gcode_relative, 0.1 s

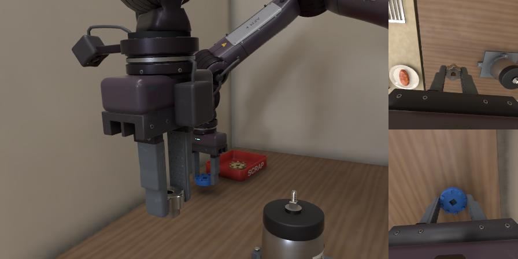R 479 -496 42, 0 1 -100, 70 -71 0, 51. L 560 -7 219, -1 0 -100, -60 -80 0, 28. Base. Camera 552 300 358, -6 -97 -23, -100 7 -3

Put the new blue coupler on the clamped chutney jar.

T1 G91 G1 X-3.4 Y14.9 Z14.2 A0.0 B-0.1 C-1.0 S40.8
T2 G91 G1 X-0.4 Y0.2 Z0.3 A0.0 B0.0 C0.0 S0.7
